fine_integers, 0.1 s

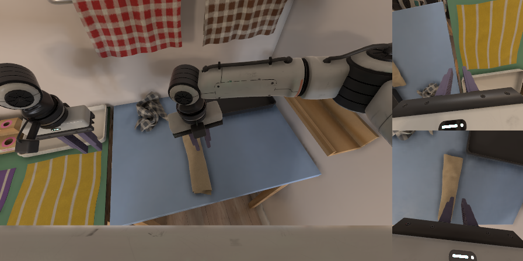R 416 -21 88, 4 -16 -99, 22 -96 16, 24. L 392 316 111, 8 2 -100, -22 97 0, 30. Base. Head 0 56. Camera 141 0 574, 56 0 -83, 0 -100 0
41562,-2063,8760,29577,3413,345,2396,39223,31620,11147,-3418,30379,147,3024,0,0,0,4,9758

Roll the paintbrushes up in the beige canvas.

41563,-2019,8660,29620,3416,354,2396,39222,31621,11147,-3417,30379,147,3024,-7,2,-1,4,9758
